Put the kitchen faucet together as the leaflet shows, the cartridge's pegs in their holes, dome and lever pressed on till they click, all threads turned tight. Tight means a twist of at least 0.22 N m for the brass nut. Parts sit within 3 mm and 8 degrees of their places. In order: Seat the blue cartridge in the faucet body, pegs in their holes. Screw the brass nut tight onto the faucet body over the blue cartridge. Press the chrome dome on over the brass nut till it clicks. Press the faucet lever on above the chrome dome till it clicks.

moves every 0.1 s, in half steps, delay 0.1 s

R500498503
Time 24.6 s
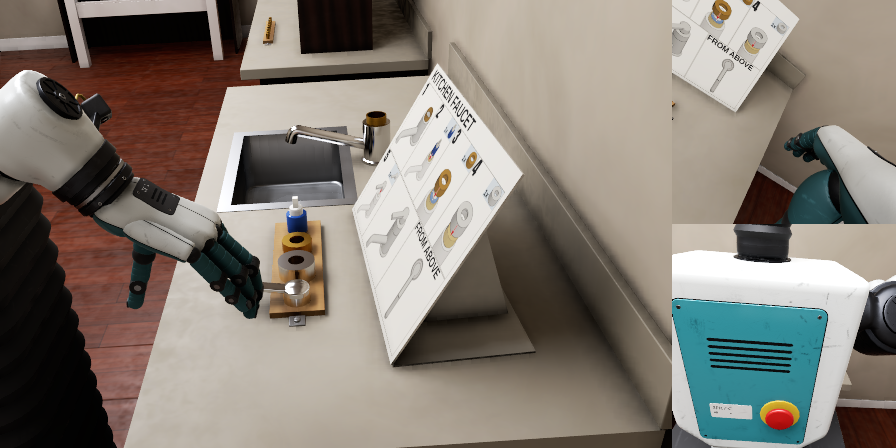C530 R454598389500600500600500500096t515488623i521606624m504606625r487607622l472604602e372503356

B500502500
B501508500
R498496504 B501516501
B502525502
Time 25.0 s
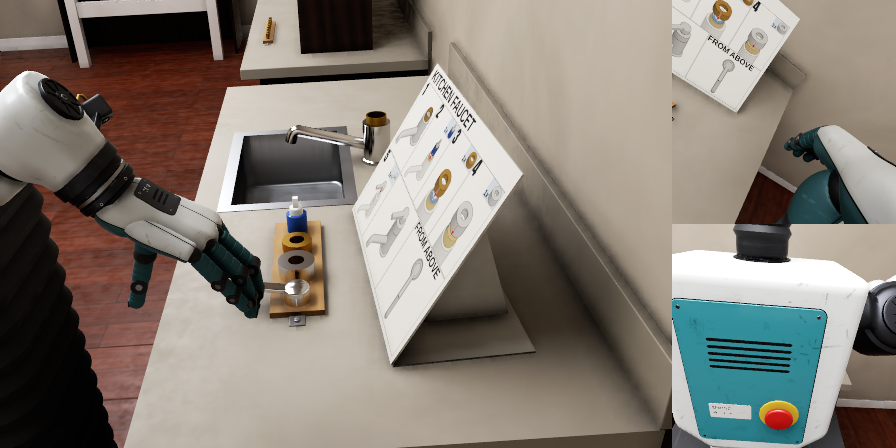C530 R455599391500600501600500500096t515488623i521606624m504606625r487607622l472604602e373502360

B503533502
B504541502
B504547502
B504553503
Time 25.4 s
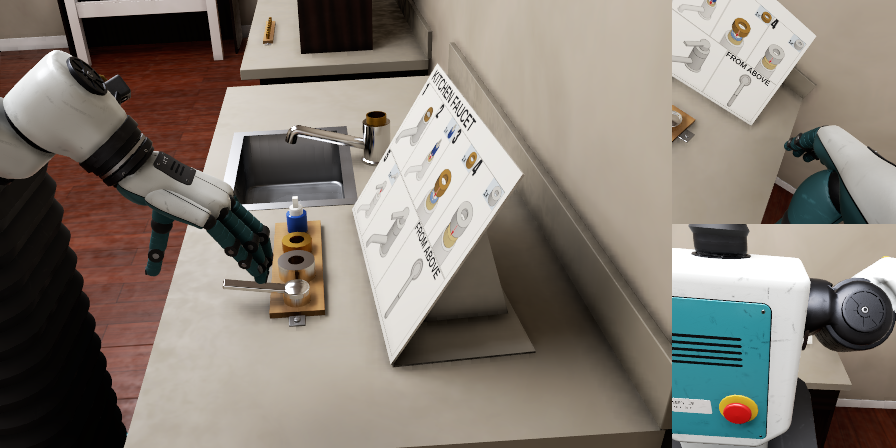C530 R456598408500600500600500501096t515488623i521606624m504606625r487607622l472604602e375502376

B504559503
B505565504
B505568504
B506571504
